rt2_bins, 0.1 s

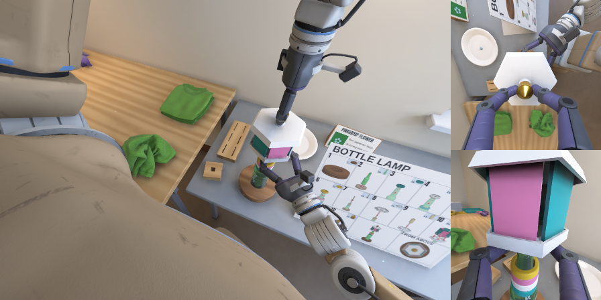R 377 129 254, 48 88 2, 88 -48 0, 29, tips 0 -23 146, 0 23 147. L 381 136 385, 0 0 -100, -96 -28 0, 18, tips 0 16 145, 0 -18 146. Base. Head 40 55. Camera 76 47 665, 44 37 -82, 64 -77 0

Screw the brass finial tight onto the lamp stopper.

0 128 128 128 128 128 128 225 128 128 128 128 128 128 128 128 128 128 128 128 237 128 135 130 128 118 131 128 128 128 128 128
